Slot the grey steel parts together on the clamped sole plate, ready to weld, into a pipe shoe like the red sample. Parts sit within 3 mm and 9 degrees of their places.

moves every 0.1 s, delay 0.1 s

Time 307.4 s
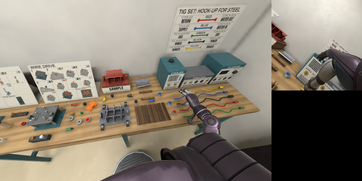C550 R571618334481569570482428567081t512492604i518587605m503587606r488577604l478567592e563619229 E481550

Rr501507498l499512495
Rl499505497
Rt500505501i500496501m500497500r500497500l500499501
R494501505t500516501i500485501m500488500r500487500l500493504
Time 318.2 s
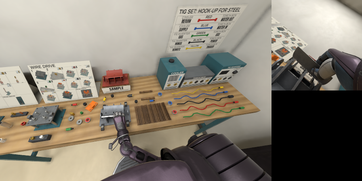C550 R466634313470553580484415550000t514531603i517543605m504541604r490539601l476541591e546626241 E481550

R497507501509499497500t500533480i498475484m501488492r500497498
R497508502511499497500
R497508502510499497500
R497509502510499499500r501495498l501498500
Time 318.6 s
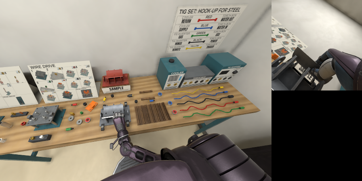C550 R465637314471544585480410540000t513531603i517543605m503541604r489540601l476541591e546627245 E481550

R498509502509500501500
R499506502508500502500
R499504501506500501500
R500503501504500501500
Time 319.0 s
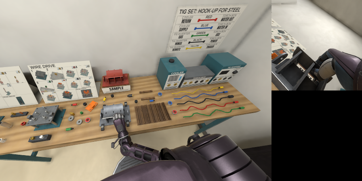C550 R465640315470533590480406528000t513531603i517543605m503541604r489539602l476540592e545627250 E481550

R501502501
R502501500501500500500
R502501500
R502501500t500533481i498475483r501495498l502499499
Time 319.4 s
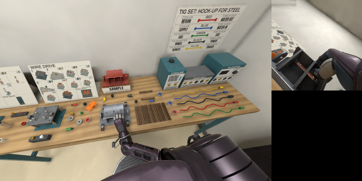C550 R465641316470531590480405526000t513531603i517543605m503541604r489539602l476540592e544627252 E481550

R503501500
hold
R500500500
R499500499501500500500t499533481r502494497l500499500
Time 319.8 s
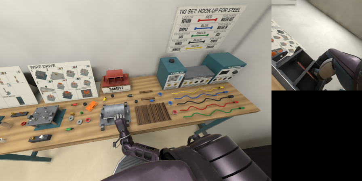C550 R466641316470531590480406526000t514531603i517543605m503541604r489539602l477539591e545627252 E481550

R497500499
R496501499
R496501499
Rr501495497
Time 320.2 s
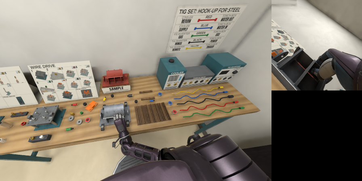C550 R465642316471531591480405526000t513531603i517543605m503541604r490539602l477539592e544627252 E481550

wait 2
Rt498518493i499486493m501494496r501497499
R500499499500500500500t501500500i500499500m500499500r501500500l501500500
Rt500498500i500502500m500502500r500502500l500502500
R499499499t500496500i500504500m499504500r500504500l499503500
